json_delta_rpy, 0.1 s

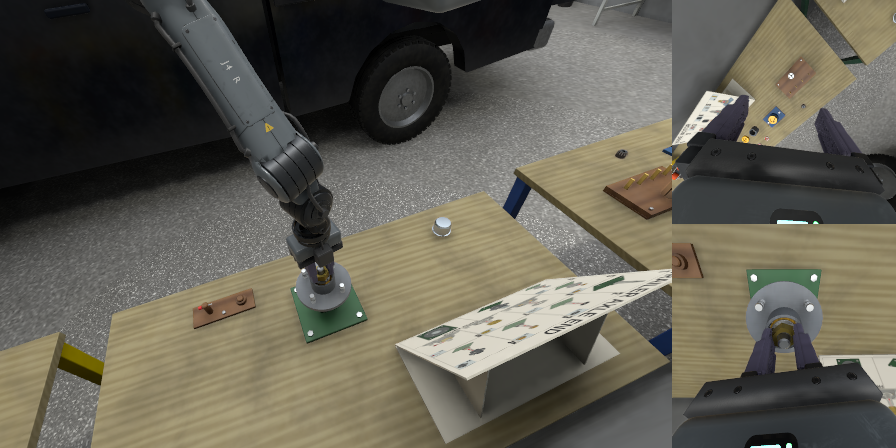R 207 -525 152, 0 0 -100, 8 100 0, 28. L 518 386 634, 18 -10 -98, -94 -31 -14, 94. Base. Camera 545 -673 696, -58 34 -74, 58 81 -8

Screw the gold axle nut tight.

{"right": {"rotation": {"roll": 0.1, "pitch": -0.1, "yaw": -11.7}, "grip": 0.16}}
